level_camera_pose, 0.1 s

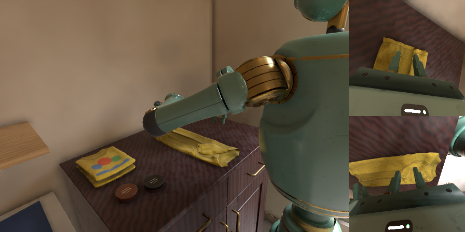R 189 361 882, -16 98 -9, 75 6 -66, 33. L -62 422 986, -22 80 55, 66 -29 69, 33. Base. Camera 487, -2 35 94, 100 6 0
R547590470484598491575506434033 L485606497478580555566471569033 B500500500

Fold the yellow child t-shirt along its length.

L487604492479583551556467576033
